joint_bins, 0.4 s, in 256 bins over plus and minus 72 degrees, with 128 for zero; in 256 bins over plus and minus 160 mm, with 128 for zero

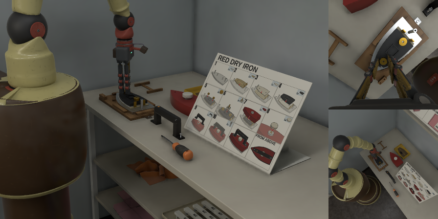R joints -5 7 44 106 -1 22 -120, 460 35 71, 1 -1 -100, -82 -58 0, 30. Torso joints 252. Base. Camera -667 -1412 701, 63 68 -37, 74 -68 1

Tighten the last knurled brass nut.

128 128 128 128 129 128 54 29 128 128 128 128
